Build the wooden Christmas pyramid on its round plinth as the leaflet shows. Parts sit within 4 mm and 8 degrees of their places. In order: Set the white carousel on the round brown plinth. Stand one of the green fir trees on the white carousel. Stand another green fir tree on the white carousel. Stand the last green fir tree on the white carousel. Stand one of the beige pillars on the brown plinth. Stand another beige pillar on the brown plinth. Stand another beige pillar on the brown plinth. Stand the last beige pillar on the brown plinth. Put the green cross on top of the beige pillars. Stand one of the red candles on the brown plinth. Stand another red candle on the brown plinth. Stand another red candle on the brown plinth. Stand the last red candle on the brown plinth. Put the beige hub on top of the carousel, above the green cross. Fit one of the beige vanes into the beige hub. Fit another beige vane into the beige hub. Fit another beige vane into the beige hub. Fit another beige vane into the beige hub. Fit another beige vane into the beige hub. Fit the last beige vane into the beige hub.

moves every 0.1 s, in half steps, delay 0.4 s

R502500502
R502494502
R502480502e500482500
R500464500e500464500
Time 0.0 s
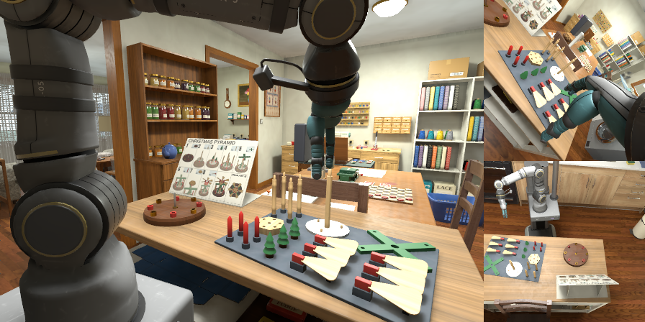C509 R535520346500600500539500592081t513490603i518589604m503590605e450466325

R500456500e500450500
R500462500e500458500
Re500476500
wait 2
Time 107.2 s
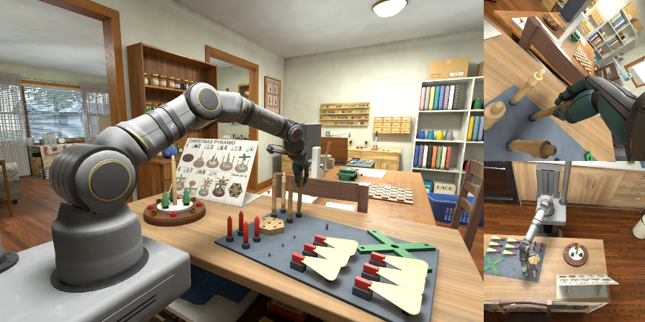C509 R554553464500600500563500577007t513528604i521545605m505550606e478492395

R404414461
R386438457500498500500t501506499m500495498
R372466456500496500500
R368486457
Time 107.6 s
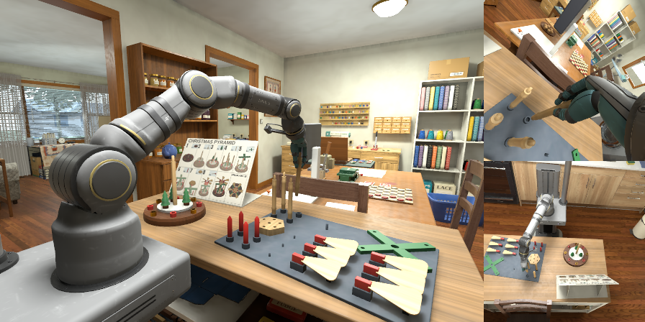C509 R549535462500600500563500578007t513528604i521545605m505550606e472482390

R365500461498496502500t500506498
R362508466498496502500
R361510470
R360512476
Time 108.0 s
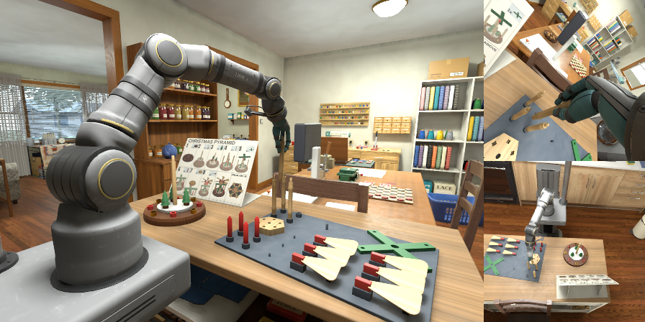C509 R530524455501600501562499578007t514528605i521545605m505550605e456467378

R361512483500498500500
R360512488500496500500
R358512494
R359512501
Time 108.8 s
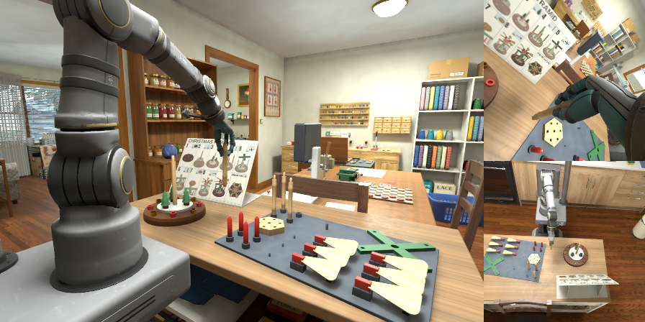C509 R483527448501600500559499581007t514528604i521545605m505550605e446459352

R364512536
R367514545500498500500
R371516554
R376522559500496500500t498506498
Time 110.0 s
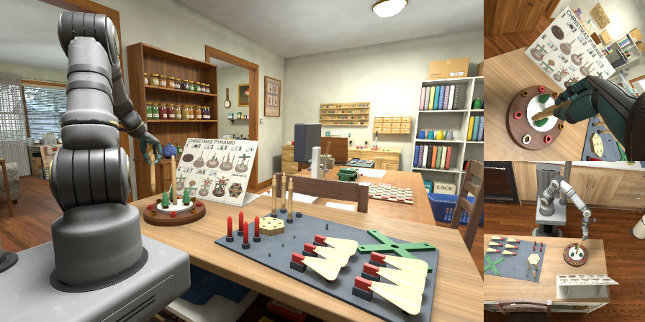C509 R419540469502600500556499583007t512528604i521545605m505550605e430466377

R502512498
hold
R504504501
hold
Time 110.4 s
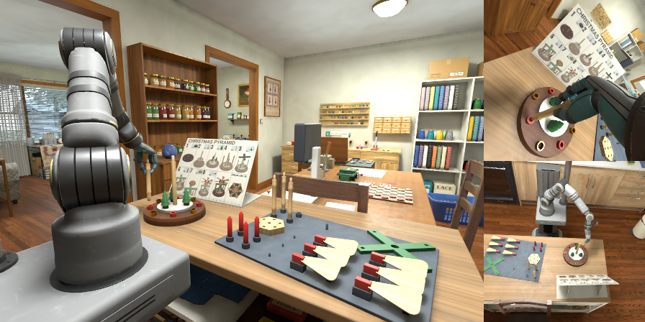C509 R416548471502600500556499583007t512528604i521545605m505550605e427468380

hold
Rt501506499i499499500
R502498498
hold
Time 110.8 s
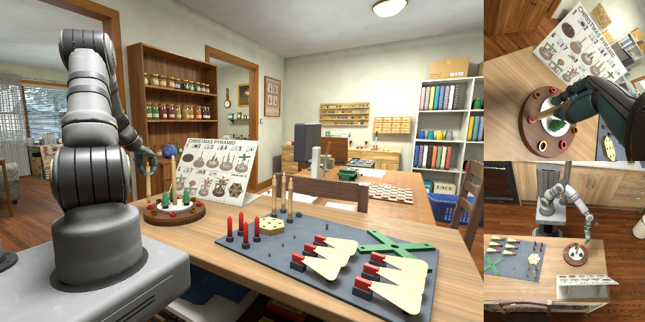C509 R416549471502600500556499583007t512528604i521545605m505550605e427469381

hold
hold
hold
hold
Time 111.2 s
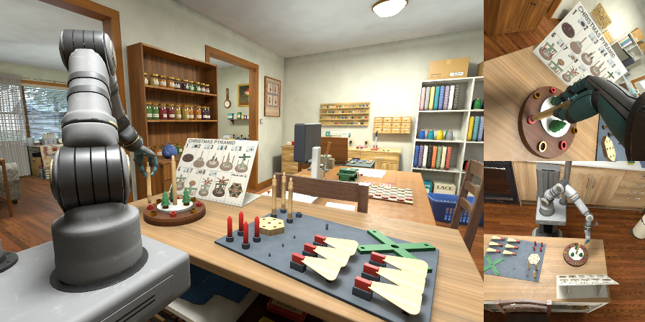C509 R416549471502600500556499583007t513528605i520545606m505550605e427468381

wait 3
R502502500500498502500t499506498
R504506499
R504510499502498502500
R504510499
R502510500
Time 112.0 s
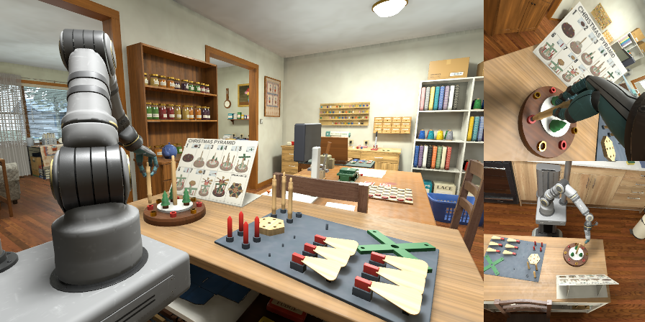C509 R416549471502600500555499583007t513528605i520545606m505550605e427468381

R502510500
R504512499
R504512499
R502512498
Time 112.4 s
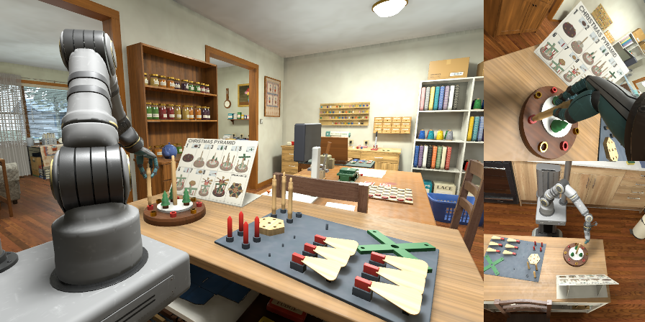C509 R416551471501600501555499584007t513528605i520545606m505550605e427469381

R502510500
R502510500
R502510500
R502508498
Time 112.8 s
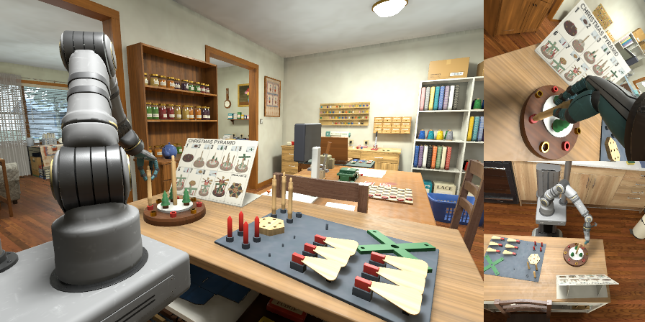C509 R416553471501600501555499584007t513528605i520545606m505550605e427469381

hold
hold
hold
Rt499505499m500497499
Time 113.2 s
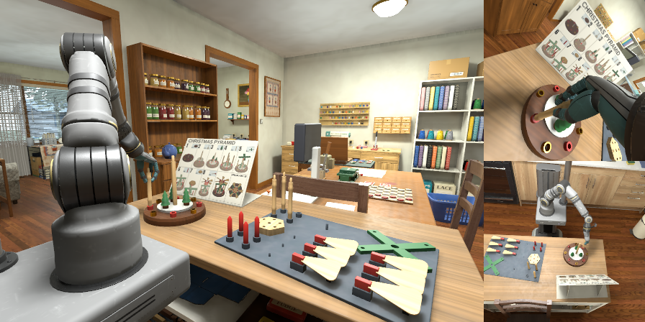C509 R416555471501600501555499584007t513528605i520545606m505550605e426470382

Rt500502500i500499500m500499500
Rt500499500i500501500m500501500
Rt500499500i500502500m500501500
Rt500498500i500503500m500502500
R504500501t500498500i500503500m500503500
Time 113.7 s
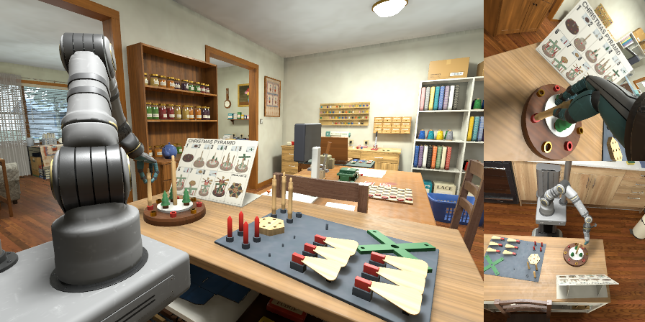C509 R416555471501600501555499584008t513527605i520545606m505550606e426470382

Rt500495500i500507500m500506500
Rt500494500i500511500m500506500
hold
hold
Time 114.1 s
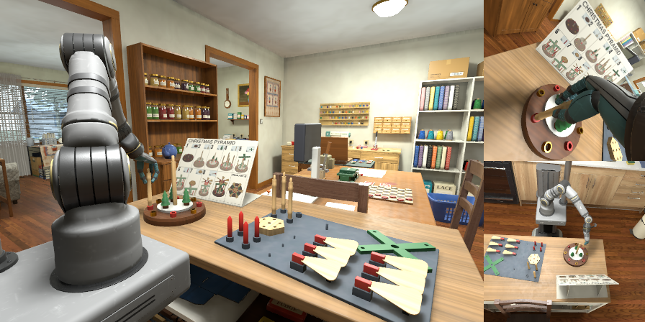C509 R416555471501600501555499584013t513525605i520548606m505553606e426470382

hold
hold
hold
hold
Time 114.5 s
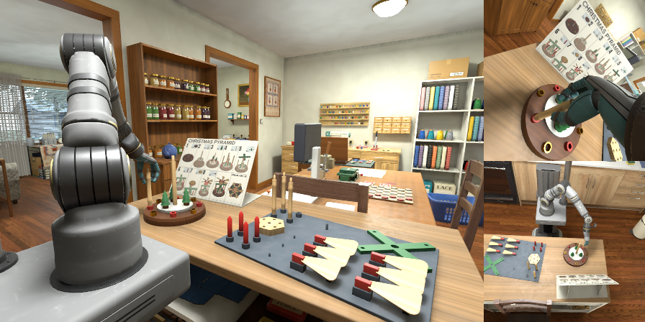C509 R416555471501600501555499584025t513520605i520558606m505558606e426470382

hold
hold
R502496500
R502484500
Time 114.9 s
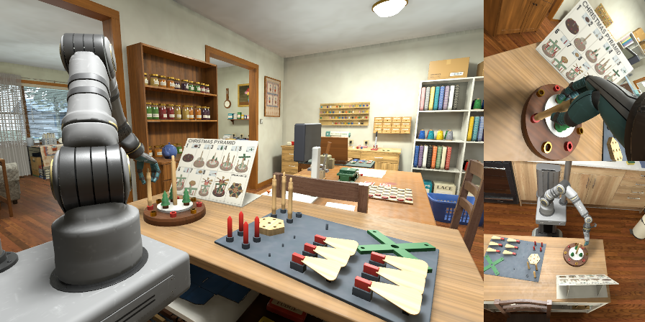C509 R416555471501600501555499584026t513520605i520558606m505558606e426470382

R502466500
R502446498
R502428498i500501500m500501500
R504404499t500499500i500502500m500502500
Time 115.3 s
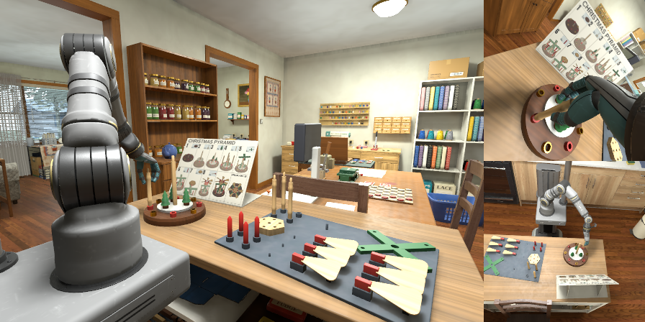C509 R416555471501600501555499584026t513520605i520558606m505558606e426470382

R511382498
R536376495498498500500
R563384490
R595414486498496500500
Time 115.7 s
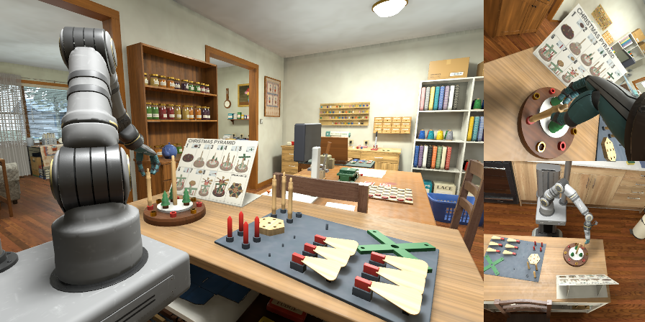C509 R417541471501600501555499584028t512519605i520560606m505560606e429467379

R620446483500496502500
R636480480500494502500
R643502479500494500500
R643516479500494500500
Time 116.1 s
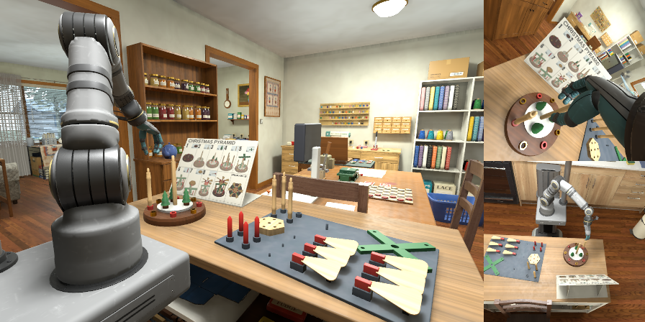C509 R425524470501600501554499584029t512519605i520560606m505560606e435463372

R641522479
R643524479500496500500
R643526479500496500500
R643526479500494500500
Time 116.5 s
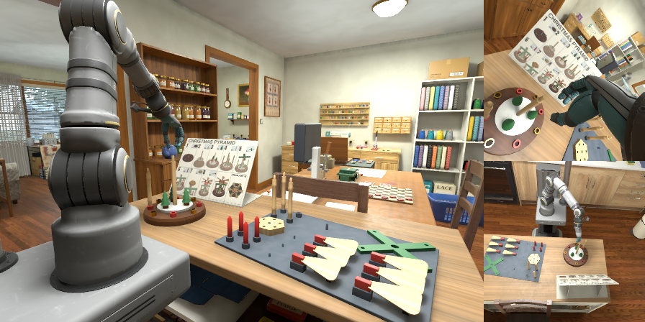C509 R451523466500600500550499586029t512519605i520560606m505560606e441461365

R643526479498494500500
R643526479498494500500
R640526481
R640524481500494498500
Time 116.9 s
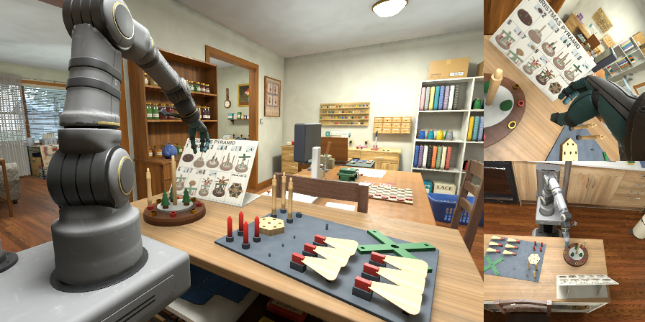C509 R471527462500600501548500588029t512519605i520560606m505560606e444460364

R641526479500494498500
R641526479500494500500
R641526479500494500500
R641526479500494500500
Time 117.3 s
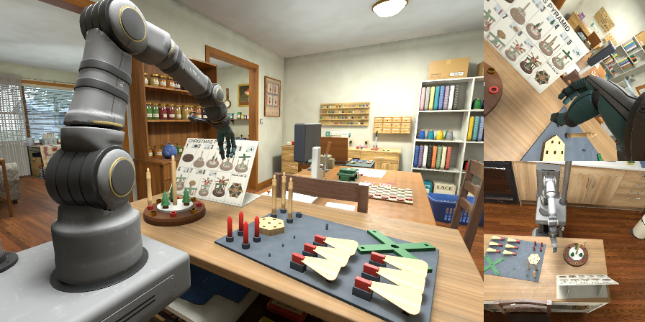C509 R495532459500600500546500589029t512519605i520560606m505560606e450462369

R639526479
R632524481500496500500
R620522483
R593516486
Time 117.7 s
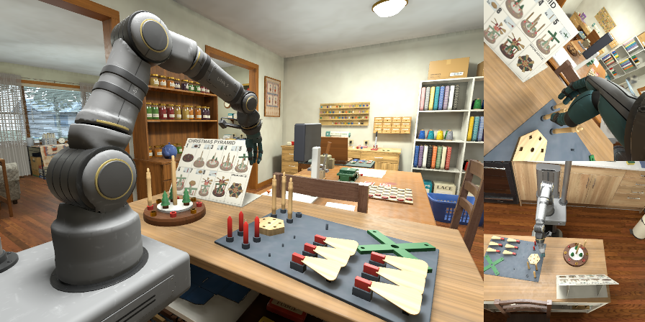C509 R519536455500600499543501590029t512519605i520560606m505560606e460466375

R565512490
R536508495
R515510499
R504510499
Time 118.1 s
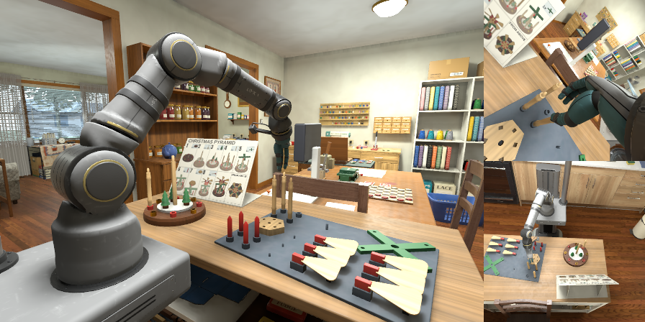C509 R540540452499600499541501591029t512519605i520560606m505560606e473474380

hold
hold
hold
R500500500
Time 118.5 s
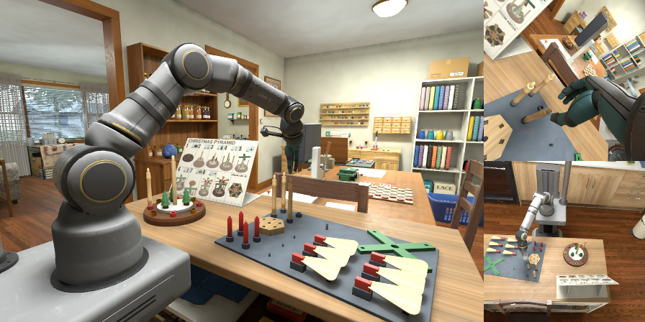C509 R544542451499600499541501591029t512519605i520560606m505560606e476477381

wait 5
R498512500500500498500
R498528500
R498550502
R500566500
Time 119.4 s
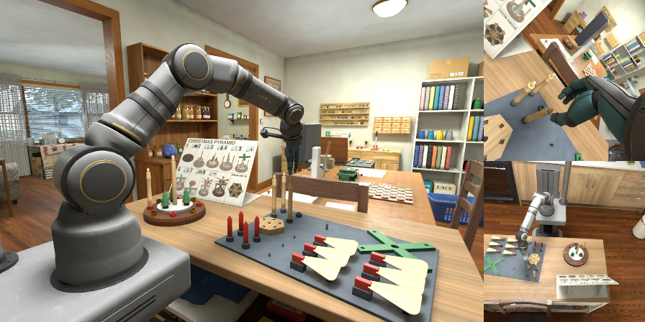C509 R544542451500600499541501591029t512519605i520560606m505560606e476477381

R500568500e512518511
R500562500e512518511
R500548500e509514508
R500536500e509510506
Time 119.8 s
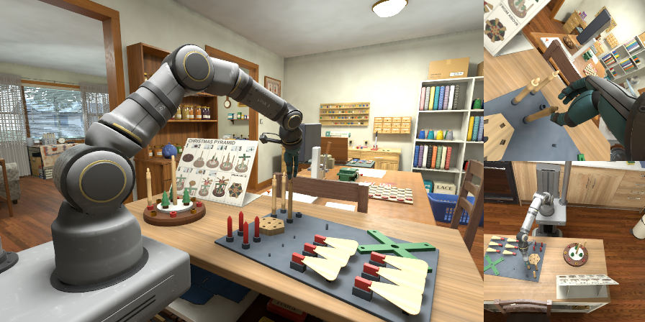C509 R544549452500600500541500591029t512519605i520560606m505560606e477478381

R500520498e505506503
hold
hold
hold
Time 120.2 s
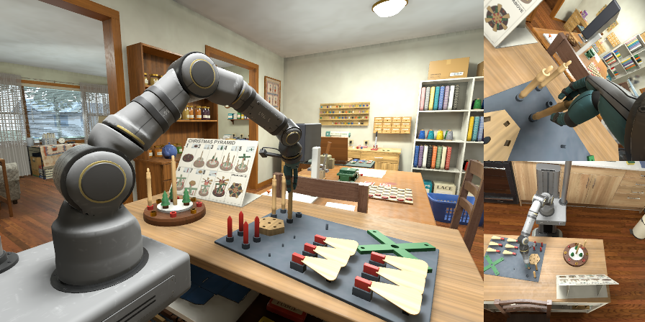C509 R543558452500600499541500591029t512519605i520560606m505560606e479480383

Rt500507500i500494500m500494500
hold
Ri500494500m500494500
Rt500506499i500494499m500493499
Rt500506500i500494500m500494500
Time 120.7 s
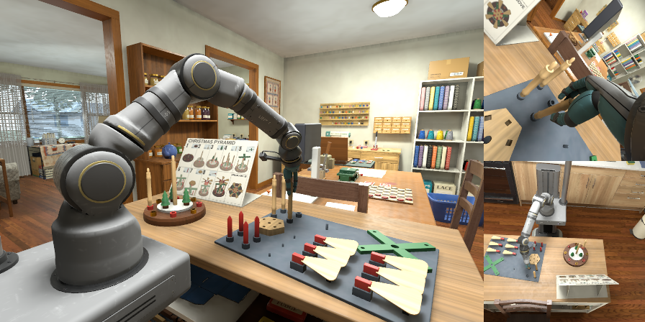C509 R544559451500600499541500591027t512520605i520559606m505559606e479481383

Ri500494500m500494500
Rt500499500i500495500
Rt501504498i499499499m500498498
Rt501507497i499499499m500498498
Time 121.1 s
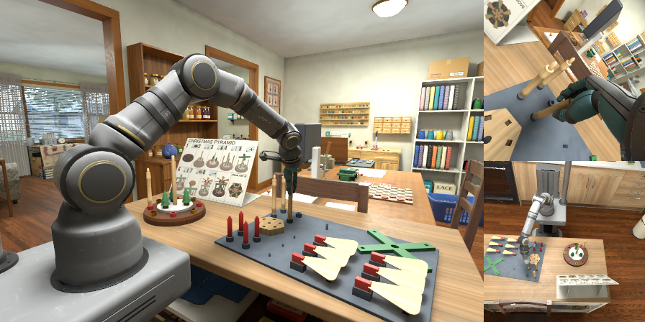C509 R544559451500600499541500591011t513528605i520552605m505551606e479481383

hold
Rt500508498i500497499m500497499
Rt500506499i500496499m500496499
hold
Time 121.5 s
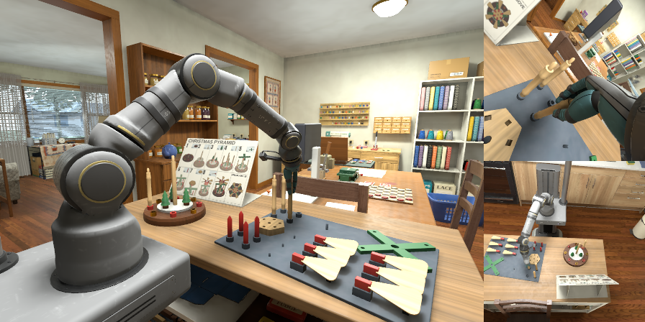C509 R544559451500600499541500591009t513528604i520550605m505549605e479481383

hold
hold
R502486500
R498470500
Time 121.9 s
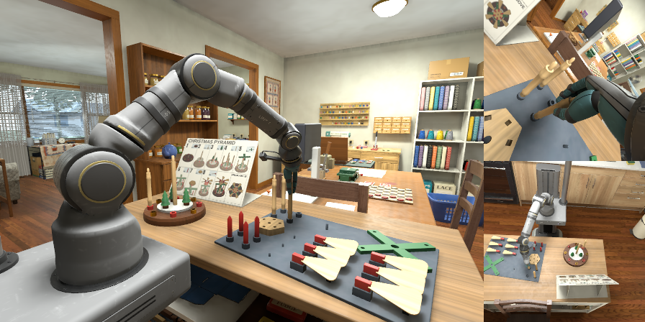C509 R544559451500600500541500591008t513528605i521550605m505549606e479481383

R488452498
R468444496
R436444493
R406446492
R383454491500502500500
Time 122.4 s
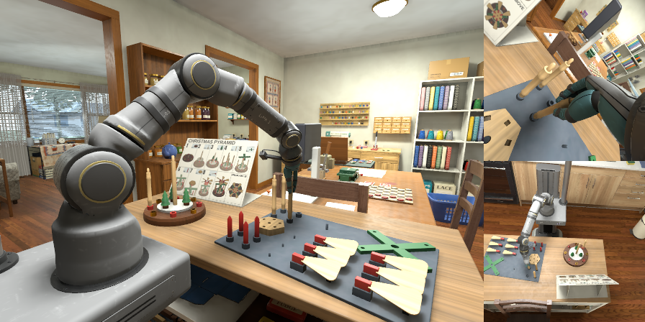C509 R544557451500600500541500591008t513528605i521550605m505549606e477479382

R373462493500504500500
R369468501500504500500
R370472507500506500500
R369474513
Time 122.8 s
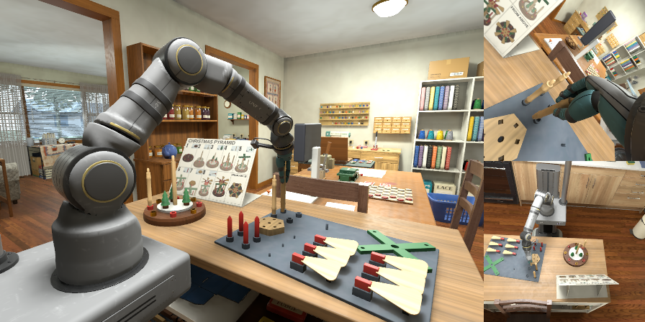C509 R532548450501600500541500591008t513528605i521550605m505549606e467470377

R370474519500506500500
R372474528
R375474534502506502500
R377474543
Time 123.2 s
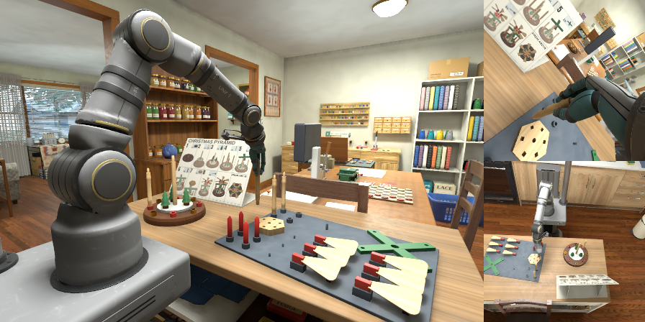C509 R510542451501600500544499590008t513528605i521550605m505549606e454463370

R378474547500506502500
R381472556500506500500
R384474563500506500500
R388474570502506500500
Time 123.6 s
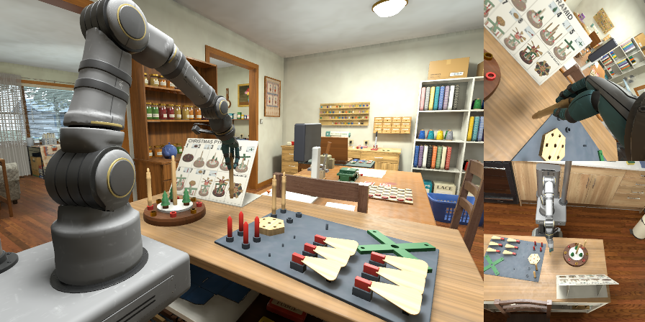C509 R488538456501600500546499589008t513528605i521550605m505549606e447461365

R391476574
R397478579502506500500
R400482584
R404494591500506500500
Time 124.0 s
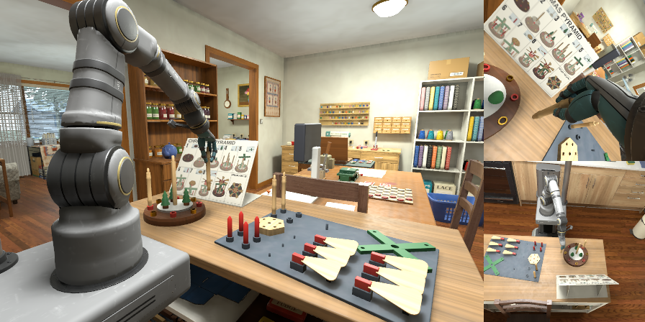C509 R466533467501600500549499587008t513528605i521550605m505549606e443462369

R410510592
R420538586502504500500
R434562575502504500500
R455574554
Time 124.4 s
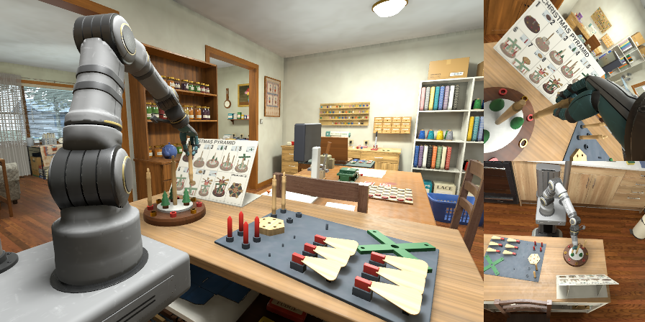C509 R450530479502600501552499586008t513528605i521550605m505549606e437467380

R475576534
R489562516
R497546505
R502528502
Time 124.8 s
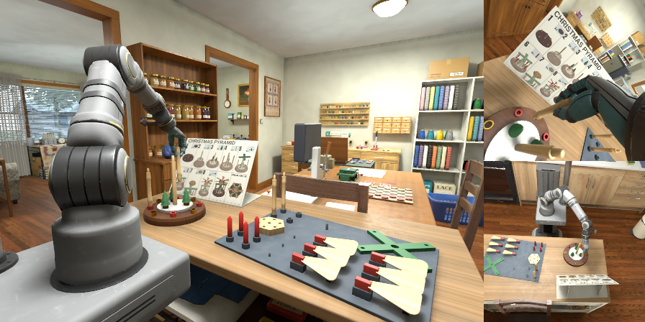C509 R437536494502600500554499584008t513528605i521550605m505549606e431477394

R502518500
R502510498
R502506498
hold
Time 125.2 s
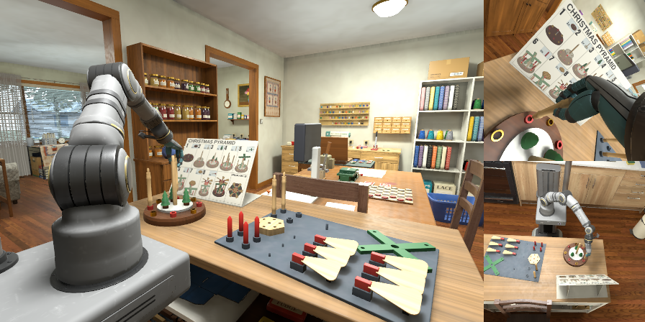C509 R434547497502600501554498584008t513528605i521550605m505549606e429481397

hold
hold
hold
hold
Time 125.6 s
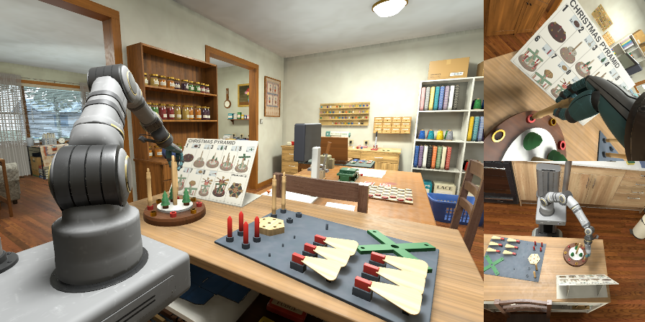C509 R434549497502600501554498584008t513528605i521550605m505549606e429481397

hold
R502500498
R505504497500502502500
R505508497t502507498
R504510499
R502510498
R502512498
R502512498
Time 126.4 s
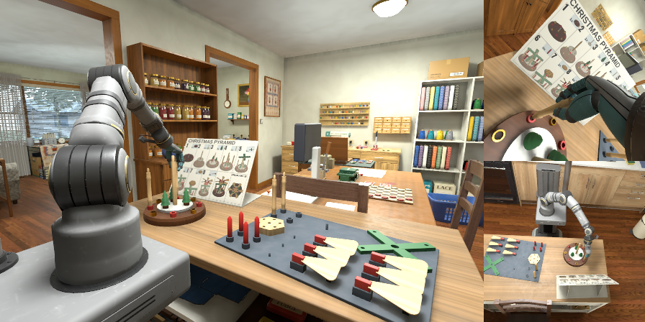C509 R435550497501600501555499584008t513528605i521550605m505549606e429481397

R502512498
R502510500
R502510500
R502510500
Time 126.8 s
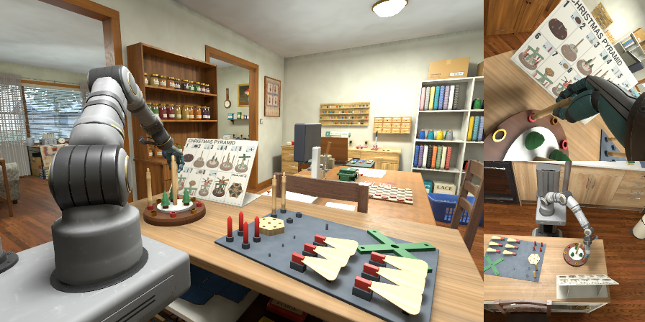C509 R435552497501600501555499584008t514529605i521550606m505549606e429482398

R502510498t500506498i499496499m500497499
R502508498
hold
hold
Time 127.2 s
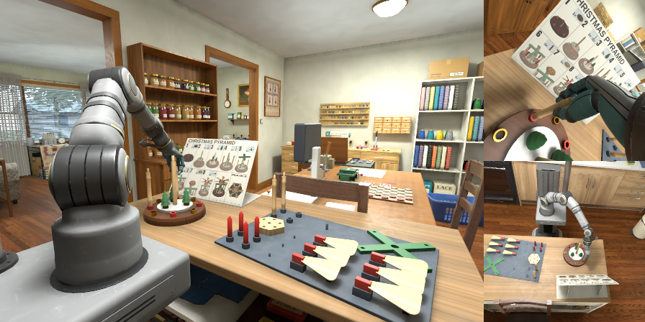C509 R435554497501600501555499584008t514529605i521550606m505549606e429483398

hold
Rt500503499i499498499m500499499
Rt500501500i500501500m500500501
Rt500499500m500501500
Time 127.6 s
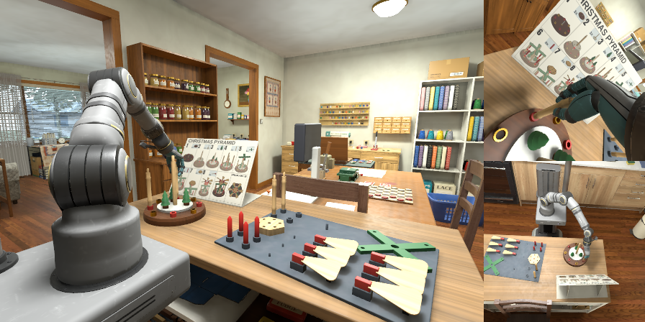C509 R435555497501600501555499584009t513528604i520550605m505549606e429483399

R502500498t500498500i500502500m500502500
Rt500498500i500502500m500503499
Rt500497500i500503500m500503500
Rt500493500i500507500m500508500
Rt500494500
Rt500496500
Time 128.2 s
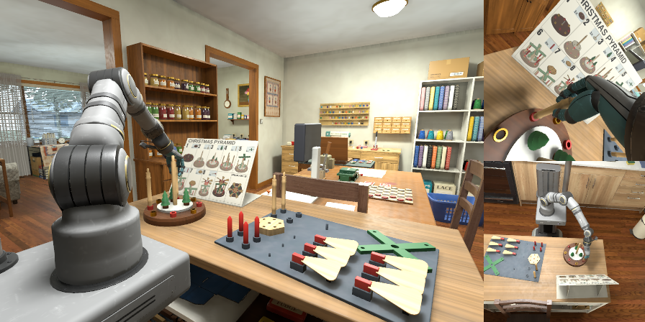C509 R435555497501600501555499584013t513526605i520552606m505551606e428483399

hold
hold
hold
hold
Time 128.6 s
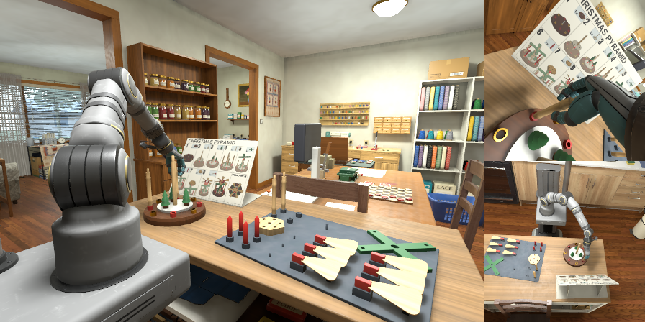C509 R435555497501600501555499584026t513520605i520558606m505559606e428483399

hold
R502484500
R502468500
R502446500
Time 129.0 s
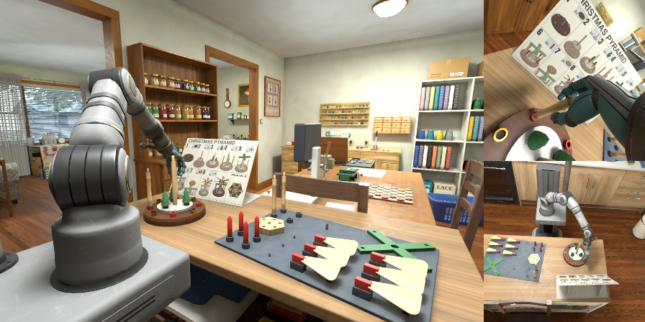C509 R435555497501600501555499584026t513520605i520559606m505559606e428483399

R504434499t500499500i500501500m500501500
R515418495
R532410492
R568426485t500499500
